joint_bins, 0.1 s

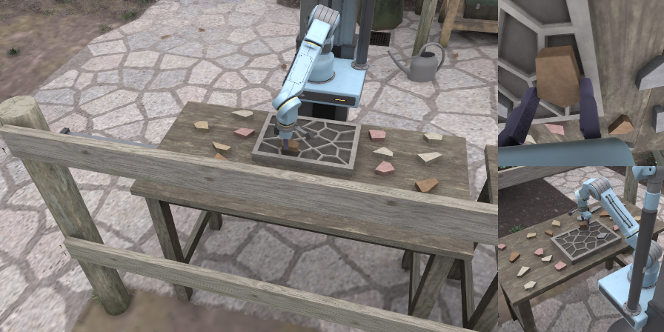R joints -14 48 -24 86 6 60 56, 645 -2 88, -1 -1 -100, 100 2 -1, 50. Torso joints 520. Base. Camera 1859 309 1184, -68 -26 -69, -30 95 -6

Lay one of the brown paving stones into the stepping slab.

128 129 128 128 129 127 128 145 128 128 128 128
